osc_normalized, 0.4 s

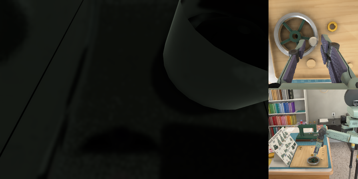R 582 317 68, 30 4 -95, -2 -100 -5, 36. Base. Head -83 66. Camera 163 -59 453, 5 -41 -91, -99 -12 0

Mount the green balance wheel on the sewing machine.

[0.000, 0.000, -0.005, -0.005, -0.022, -0.007, 0.40, 0.000, 0.000, 0.000, 0.000, 0.000]
